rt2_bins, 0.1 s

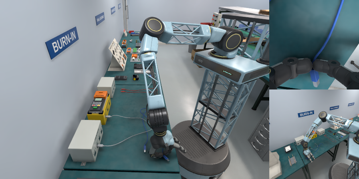R 649 242 9, -14 9 -99, -98 12 15, 0, tips 0 -15 158, 30 110 167, 0 7 160, -30 110 168. Base. Camera 990 620 756, -35 -76 -55, -90 43 -2

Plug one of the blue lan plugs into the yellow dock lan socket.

0 129 129 128 127 127 128 255 128 128 128 128 128 128 128 128 128 128 128 128 128 128 128
